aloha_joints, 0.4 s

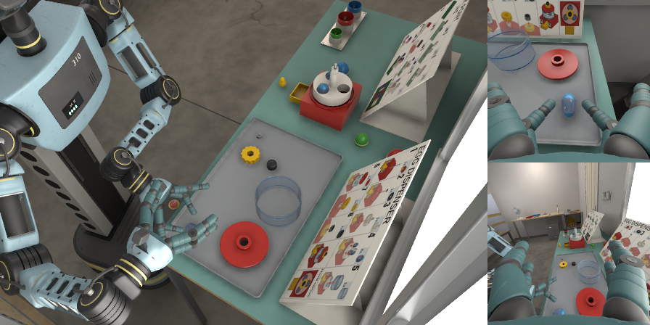R joints 39 45 -4 84 -54 83 -141, 532 -244 330, 21 98 -7, 97 -21 -13, 112, tips 19 -66 131, 19 66 131, -19 66 131, -19 -66 131. L joints 37 -11 -75 92 -18 -88 156, 459 -169 86, 81 -15 -56, -19 -98 -1, 112, tips 19 92 115, 19 -93 114, -19 -29 131, -19 29 131. Torso joints 653. Base. Camera 822 -546 1061, -24 50 -83, 94 34 -7
[0.651, -0.185, -1.310, 1.598, -0.309, -1.540, 2.716, 1.00, 0.019, 0.092, 0.115, 0.019, -0.093, 0.114, -0.019, -0.029, 0.131, -0.019, 0.029, 0.131, 0.677, 0.790, -0.077, 1.459, -0.948, 1.455, -2.459, 1.00, 0.019, -0.066, 0.131, 0.019, 0.066, 0.131, -0.019, 0.066, 0.131, -0.019, -0.066, 0.131, 0.653, 0.000, 0.000, 0.000]

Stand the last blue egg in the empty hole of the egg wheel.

[0.597, -0.158, -1.347, 1.523, -0.356, -1.435, 2.774, 1.00, 0.019, 0.092, 0.115, 0.019, -0.094, 0.114, -0.019, -0.029, 0.131, -0.019, 0.030, 0.131, 0.677, 0.790, -0.076, 1.459, -0.947, 1.455, -2.459, 1.00, 0.019, -0.066, 0.131, 0.019, 0.066, 0.131, -0.019, 0.066, 0.131, -0.019, -0.066, 0.131, 0.653, 0.000, 0.000, 0.000]
